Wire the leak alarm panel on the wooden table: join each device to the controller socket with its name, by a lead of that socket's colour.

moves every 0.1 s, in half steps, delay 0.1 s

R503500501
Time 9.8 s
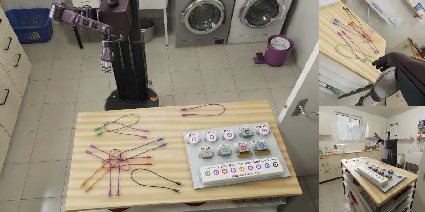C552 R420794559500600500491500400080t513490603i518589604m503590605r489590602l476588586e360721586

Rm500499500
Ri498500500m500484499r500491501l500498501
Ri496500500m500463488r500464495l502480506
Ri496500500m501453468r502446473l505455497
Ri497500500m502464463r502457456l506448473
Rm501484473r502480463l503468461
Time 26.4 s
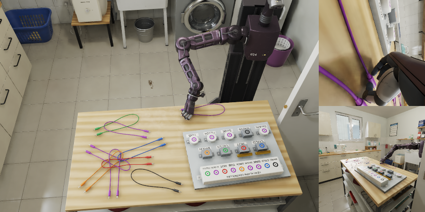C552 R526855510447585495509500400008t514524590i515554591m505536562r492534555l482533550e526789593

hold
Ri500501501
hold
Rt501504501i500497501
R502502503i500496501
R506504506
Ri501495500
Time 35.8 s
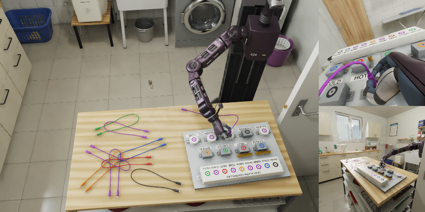C552 R588841469584551484481501402001t515529590i515549591m505538553r491536546l481535542e543808563

R502512503
hold
hold
hold
R502502503t500507497i502492495
R502498503t500499500i500499500
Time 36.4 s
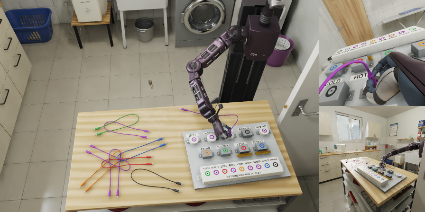C552 R588841469584551484481501402001t516529589i515549591m505538553r491536546l481535542e543809563

Rt500498500i500502500
R504496502t500496500i499503500
R503490501
R500480500
R497476499t500500501i500502500m500500502r500500501l500500501
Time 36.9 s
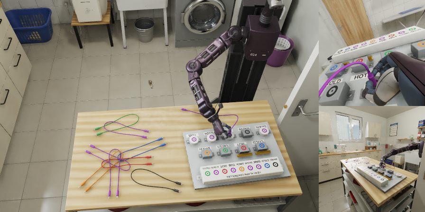C552 R588840469584551485481502402006t516526589i515552591m505538553r491536546l481535542e543808564

R497476499t499500501m500500505r500499503l501499504
R500484500m500498506r500498506
Rt499499500m500499506r500499504l501499505
Rm500500505
Rr500500502l500499503
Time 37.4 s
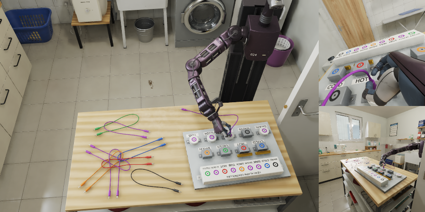C552 R587837469584552485481502402007t515525590i515554591m505536560r491534552l482533547e542806564

hold
Rt499505500i500495500r500499503l500500502
R502500499499500498500
Rt500504500
R502500499i500495500
Rt500496500
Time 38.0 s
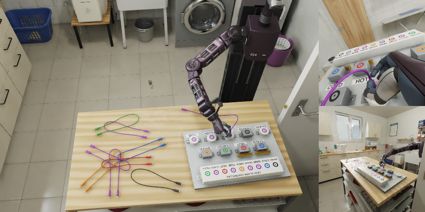C552 R587837468585551484481502402001t514529590i515549591m505537562r491534555l482533550e542806563

Ri501495500
Rt500499500
Rt501507497i501495496m500500499r500500499l501500499
Rt502515493i502489492m500500497r500500498l501500498
Rt502516492i503488491
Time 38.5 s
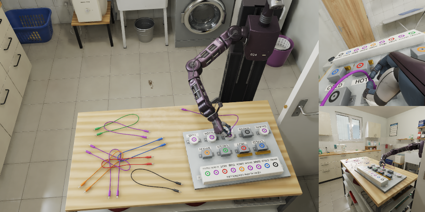C552 R587837468585551484481502402000t515527590i516544591m505537562r491534555l482533550e542806563

Rt502517492i503486491m500500497r500500498l501500498
Rt501513494i502489493
R503498501t501504498i501496498m500500501r500501500l500500501
Rt500498499i500501499r500500501
Rt500496499i500503499l500500501
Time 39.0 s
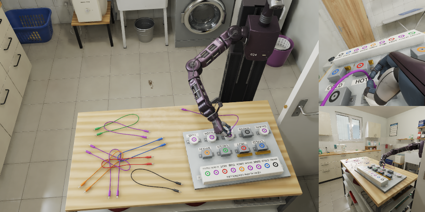C552 R587837468585551484481502402000t515529591i516545592m505537558r492534553l482533548e542806563

Rt500493501i500506500
Rt500495500i499509500m500500501r500500501
Rt500499500m500500502l500500501
Ri499504500r500500502
hold
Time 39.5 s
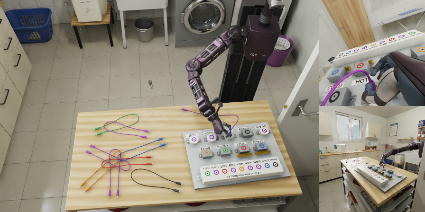C552 R587837468585551484481502402009t515523590i515553591m505537561r492534554l482533549e542806563

Rm500500501
hold
R504498502
hold
R504498502
R504498502
hold
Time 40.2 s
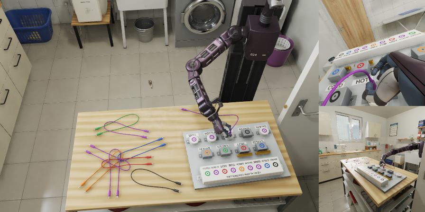C552 R587837468585551484481502402008t515524590i515554591m505537562r492533556l482533550e542806563

hold
hold
R503500501t500504501i500496501
R502500499501500502500
Ri500495500
Rt500502500i501494500
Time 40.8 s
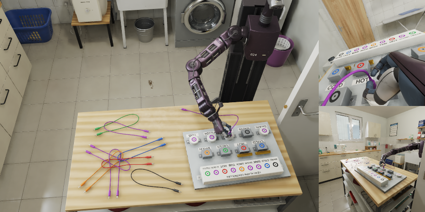C552 R587837468585551484481502402004t515527591i515551592m505537562r492533556l482533550e542806563

R504500502t500502500i501494500
Rt500497500i501495500
Rt500500499i500498499
Rt501507496i501494495m500500498r500501498l500500499
Rt501513493i502490492m500500497r500500497l501500498
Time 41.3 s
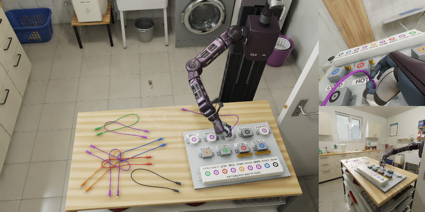C552 R588837468584551485481502402001t515527590i516545592m505537562r492533556l482533550e542806563

Rt501514493i502488492
Rm500500497r500500498l501500498
Rr500500498l500500498
Rt502513494i502488493m500500497r500500498
Rt502514493i502488492r500500498l500500498
Ri502487492m500500497r500500498
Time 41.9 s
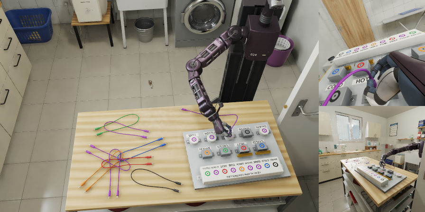C552 R588837468584551485481502402000t515530590i516543591m506537557r492534551l482533546e542806563

R504498502t502515492i503486491r500500498l500501498
R504502502m500500498r500501498
R504508502t502516492i503486490m500500498l500501498
R502512503t502517491i503485489m500501498r500501499
R502516503t503518490i504484488r500501499l500501499
R503520501t502518490
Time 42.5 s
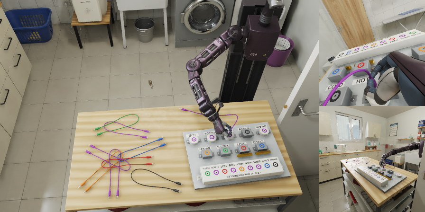C552 R588837468585551484481501402000t515531590i516543591m506537553r492534548l482534543e542806563

R503524501
Rr499501499
R501516502
hold
hold
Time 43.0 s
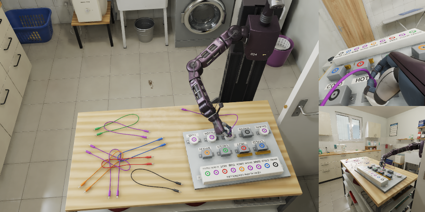C552 R588839468585551484481501402000t515531589i516543591m506538553r491536547l482535543e543808563

R503506501t502516491i504485489
R503496501t501509496i502494495m500500502r500500501l500500501
Rt499497500i499507499m500499506r501498506l501498504
R501496502t499492502i498513501r501498507
R495494503t499490502i498514501r500499506l500499503
R488492503t500493501i499509501m500500502r500500504
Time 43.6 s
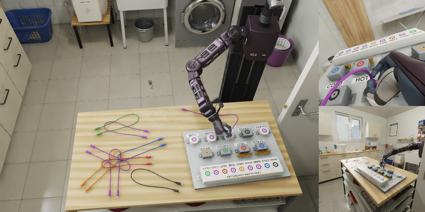C552 R588838468584551485481502402002t514528590i515549590m506537557r492534552l482534546e542807563

R477490505t500497500i500503500m500500504r500500502l500500501
R467486508r500500501l500500501
R460480511t500501500i500499500l501499503
R460472511
R465458508l500500501
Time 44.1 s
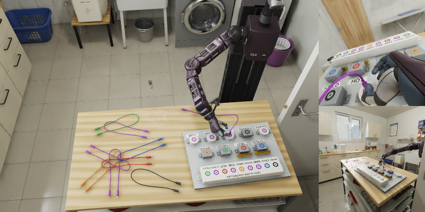C552 R581835470584551485481502402013t514521591i514557592m506537562r492534556l482533548e540806565

R474444507e482466509
R484428505
R493420504
R499418503l501500501
R503422501
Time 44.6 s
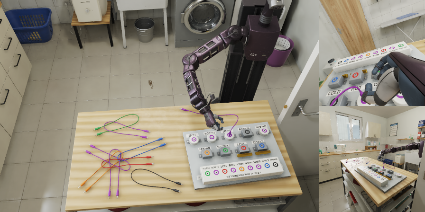C552 R575821471584551485481502402012t514522591i514557592m506537562r492534556l482533549e536798567

R503440501
R503460501
R503478501
hold
hold
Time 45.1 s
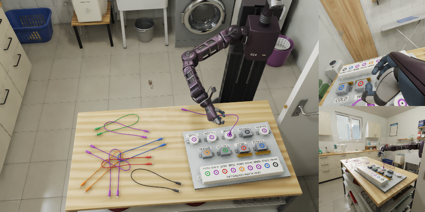C552 R575809471584551485481502402012t514522591i514557592m506537562r492534556l483533550e535793567

hold
B499500504
B498501515
B496502531
B493503546
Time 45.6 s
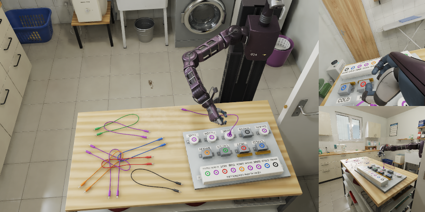C552 R579808469585551487484502401012t514522591i514557592m506537562r492534556l483533550e536793566

B491503558
B490504566
B490504571
B490504570
B490504565
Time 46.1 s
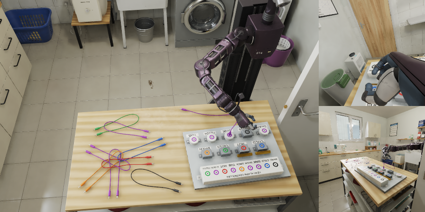C552 R617808463586551507507502400012t514522591i514557592m506537562r492534556l483533550e552793548

B491503558
R500498504 B493502545
B496502530
B498501515
hold
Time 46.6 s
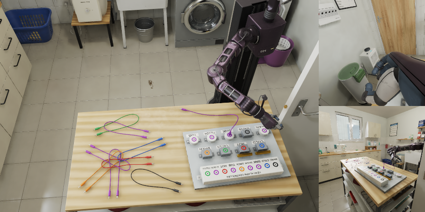C552 R645808465583551521524502403012t514522591i514557592m506537562r492534556l483533550e569793536

hold
hold
hold
hold
R491498508
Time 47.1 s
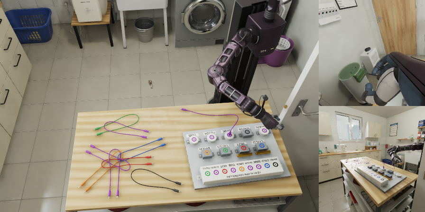C552 R645808464583551521524502403012t514522591i514557592m506537562r492534556l483533550e569793535

R477496516499502503500
R456496527499504510500
R438494536496504517500
R418494543495506522500
R407494550494510529500
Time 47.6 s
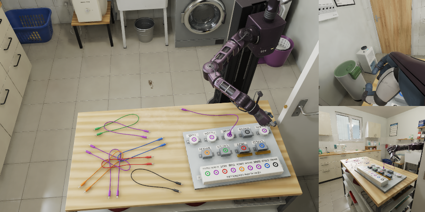C552 R635808469579558518521502402012t514522591i514557592m506537562r492534556l483533550e562790540

R400496552495510534500
R399496553493510535500
R399496553495510534500
R399496553496512535500
R399498550497512537500
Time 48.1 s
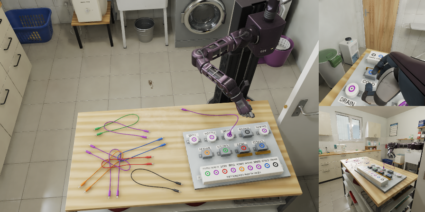C552 R609808482562578508511502401012t514522591i514557592m506537562r492534556l483533550e548781558

R399498550497512537500
R400498552499510536500
R400498552499510536500
R401498549500510535500e484478569
R401498549500512535500
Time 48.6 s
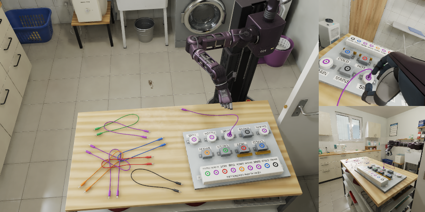C552 R583808494535594501501501400012t514522591i514557592m506537562r492534556l483533550e540773577

R400500547501512537500
R401500549501512537500
R403500548503510536500
R401500549503510536500
R400500547503512536500
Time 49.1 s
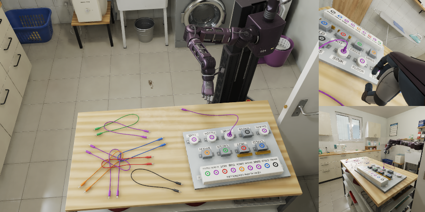C552 R557808506506600500491501400012t514522591i514557592m506537562r492534556l483533550e538767593

R402502546504512537500e504482549
R403506545506512536500e505486539
R413512542506512536500
R428530535508512535500
R446552526508512535500
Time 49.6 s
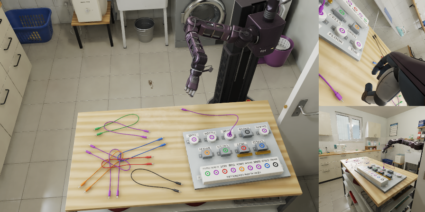C552 R532810518476597505480500402012t514522591i514557592m506537562r492534556l483533550e540762605

R469578514508512535500
R487596506509510534500
R500606500509510534500
R506606499510510531500
R508592498506508525500
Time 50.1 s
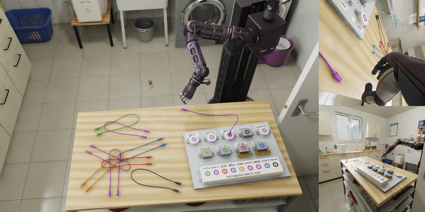C552 R525831521451586516471501404012t514522591i514557592m506537562r492534556l483533550e539764598

R503574498504506518500
R502550499
R503530501501502506500
hold
R503502501
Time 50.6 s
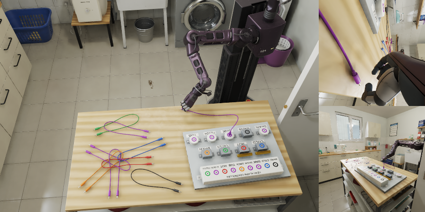C552 R525846521442579520467500406012t514522591i514557592m506537562r492534556l483533550e538770586

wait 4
R502498499
hold
R503500498
hold
hold
hold
R500510500t500502499i500498499
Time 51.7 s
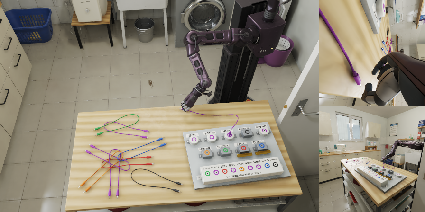C552 R525846521442579520467500406012t514522591i514557592m506537562r492534556l483533550e539771586

R500522500t501506498i501494498m500500498r500500498l500500498
R499534498502502499500t500502499i500498499m499500500r500500499l500500499
R501538497t501506498i501495498m500500498r500500498l500500498
R502532499t500498501i500502501m500500501r500500501l500500501
R503522501
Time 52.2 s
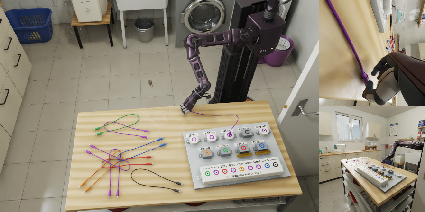C552 R525853521442579521466501406004t515527589i515552590m505537561r492534554l482533549e539773582

R503510501i499503502
hold
Rt500498501
R500502500
Rt500498501
R503502501t500504501i500496501
R506500501
R507500503i500495500
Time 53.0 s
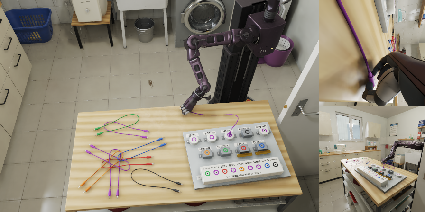C552 R525854521442579521466500406008t514525590i515554591m505537562r492534555l482533550e539774581

Ri501495500
Ri501495500
Rt501499499i501498499
R503502501t501504496i501494496m500500498r500500498l500500498
Rt502509494i502491494m500500497
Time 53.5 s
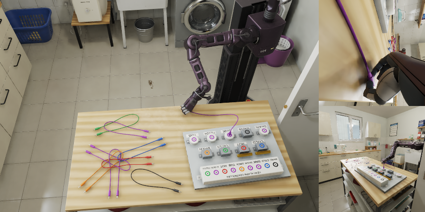C552 R525854521442579521466500406003t514528591i515550592m505537562r492534555l482533550e539774581

Rt501510495r500500497
R503498501i501491495m500500497l501500498
R503488501t502513493i502488493r500500498
R503470501499500498500t502512494i502489494m500500497r500500498l501500498e496496521
R503444498497502495500t501509496i502491497r500500498l500500498
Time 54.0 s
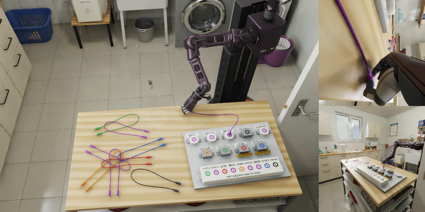C552 R525854521442579521466501406002t515528590i515549591m505537558r492534552l483533547e539773581

R503422498494502490500t500507497i501494498m500500497r500500498
R505400497491504485500r500500498l500500498
R507384496487504480500m500500498r500500498
R509376495485506476500i501494497m500501498r500501498l500501498
R510376494484506474500t501509496i502492496e504480552
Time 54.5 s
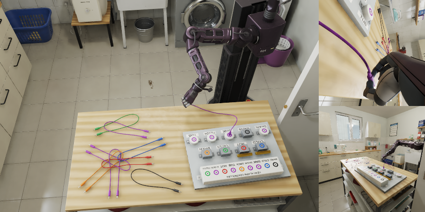C552 R526834520451586517464498407002t515528590i515548591m506537554r492534549l482533544e538768593

R511382491484506474500t501511495i502491495e502492538
R512388485485506476500t501512494i502489494r499501499l500501499e502494522
R522404475487506475500t502514492i502487492e503484501
R535426462486504473500t502515492i502486491e505474481
R553456441484504474500t502516491i503485490r500501499e503482458
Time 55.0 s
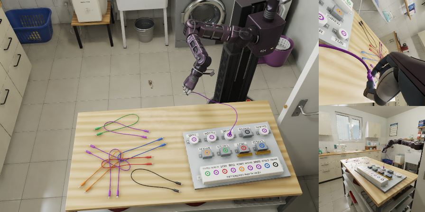C552 R530806517472596508458495409002t514528590i515549592m505538553r491535547l482535543e539764601

R563480426484506474500e500502439
R571498417484506474500t502514492i502487492e498528424
R575506412484506474500t502515491i502486490
R577508411485506476500t502516491i502485490
R577510411485506476500t502514492i502487491
